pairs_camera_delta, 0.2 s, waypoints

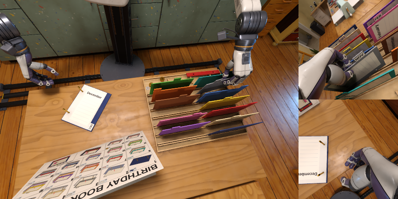R -430 -96 610, 54 24 81, -63 75 20, 31, tips 15 24 124, 21 70 125, 4 70 125, -13 71 121, -27 73 109. L 336 -88 607, -8 40 91, -19 -91 38, 0, tips 18 -44 122, 23 -56 124, 4 -55 122, -13 -57 122, -27 -60 109. Base. Camera 656, 8 -39 -92

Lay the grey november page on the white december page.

R: position x=+0 y=+0 z=+0 rotation rx=+0.0 ry=+0.0 rz=+0.0 grip=-1 thumb thumb_x=+0 thumb_y=+0 thumb_z=+0 index index_x=+0 index_y=+0 index_z=+0 little little_x=+0 little_y=+0 little_z=+0 | L: position x=+4 y=-25 z=-56 rotation rx=+0.1 ry=-0.1 rz=+0.0 thumb thumb_x=+3 thumb_y=-24 thumb_z=-13 index index_x=-3 index_y=+12 index_z=-5 middle middle_x=+0 middle_y=+9 middle_z=-5 ring ring_x=+0 ring_y=+0 ring_z=+0 little little_x=+0 little_y=+0 little_z=+0 | base forward=+0 left=+0 turn_left=+0.0
